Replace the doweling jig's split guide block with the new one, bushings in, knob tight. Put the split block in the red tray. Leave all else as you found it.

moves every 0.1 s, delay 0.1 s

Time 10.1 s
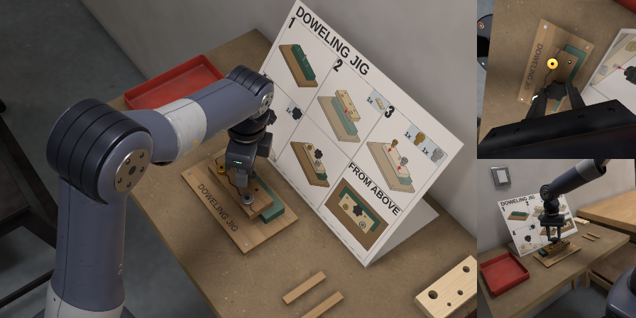C555 R504747415499600499503501600039e463646356

R501499498501441499500
R501499498501454499500
R501499499502479499500
hold
R501499499501499500500
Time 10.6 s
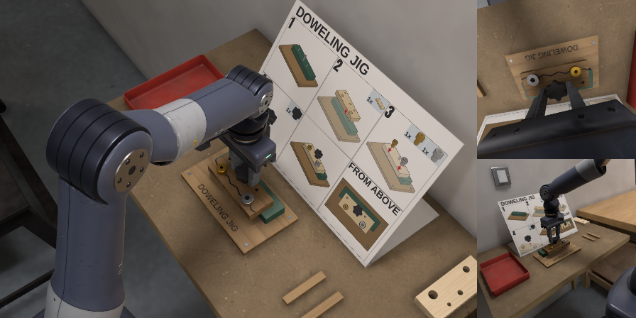C555 R505747415500600499434501575039e463646356

hold
hold
R501499499501501500510
hold
hold
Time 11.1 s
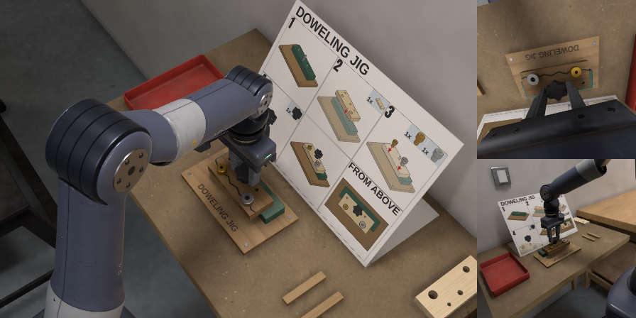C555 R505747415500600500433500575047e463646355

R500500499
R500500499500514500500
R500499499500537501500
R500499500500553501500
R500500499500558500500
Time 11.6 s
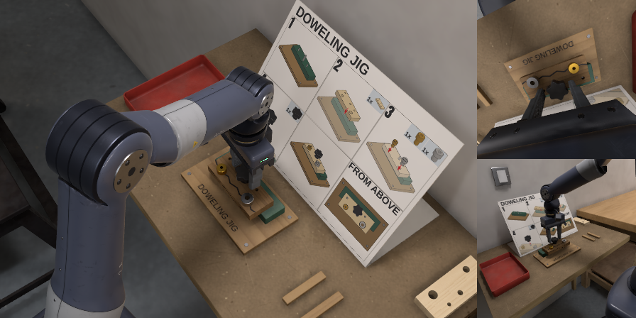C555 R505747414500600500465500594049e463646355

R499500499500559500500
R499499499500559501500
R500499500500559501500
R500500499499558500500
R500500499499559500500
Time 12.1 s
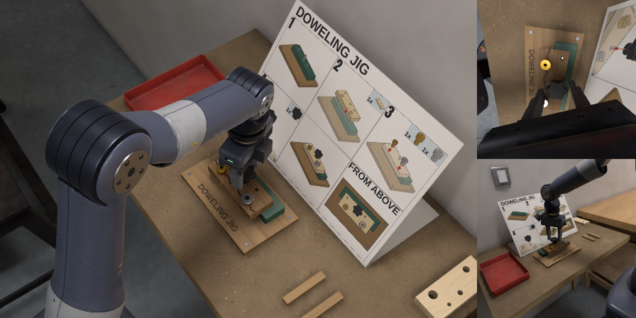C555 R505747415500600500569500572049e463646355

R500499499500558501500
R500499500500558501500
R500499500500560500500
R500500499500560500500
R500500499500559501500
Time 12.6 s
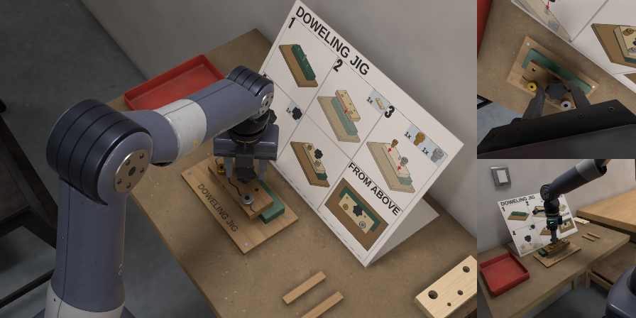C555 R505747415500600500595500469049e463646355

R500499499500558501500
R500499499500558500500
R500500499500559500500
R499500500500558501500
R499499499500559501500
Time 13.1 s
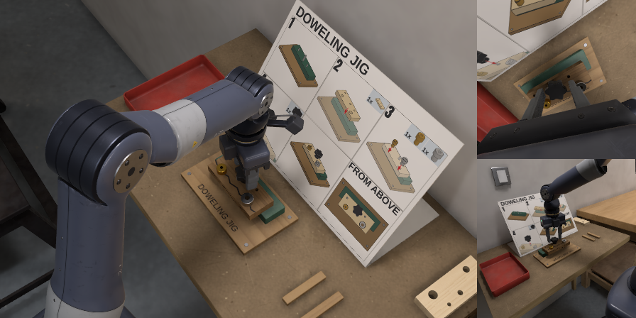C555 R505747415500600500513500401049e463646356

R500499499500558500500
R500499499500559500500
R500500499500560500500
R500500499500558501500
R500499500500558501500
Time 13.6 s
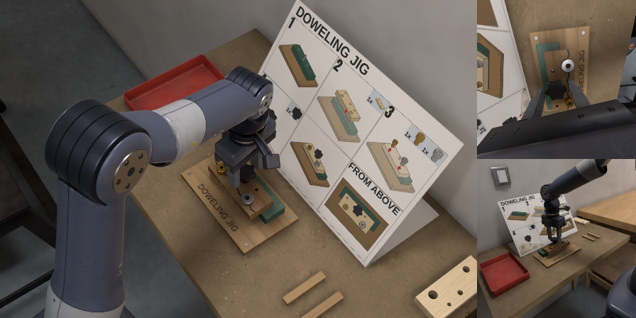C555 R505747415500600500417500444049e463646355

R500499500500559500500
R500500499500558500500
R500500499500546500500
R500499499500522500500
hold
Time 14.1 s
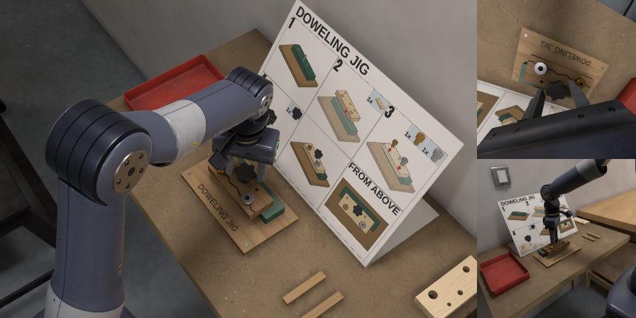C555 R505747415500600500407500536049e463646355

R500499499500501500500
hold
hold
R500500499500499500460
R500500499500499500460
